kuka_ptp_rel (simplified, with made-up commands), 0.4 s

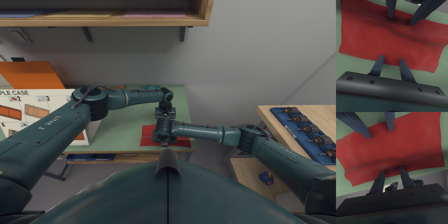R joints 51 13 -84 97 40 -89 85, 390 15 22, 21 0 -98, -6 -100 -1, 41. L joints 76 3 -107 55 95 -73 -128, 499 15 25, -14 1 -99, 0 100 1, 42. Torso joints 470. Base. Head 0 48. Camera 108 0 576, 67 0 -74, 0 -100 0

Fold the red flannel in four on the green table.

R: PTP_REL {A1 0.08, A2 0.33, A3 -0.37, A4 0.47, A5 0.09, A6 0.58, A7 -1.73}
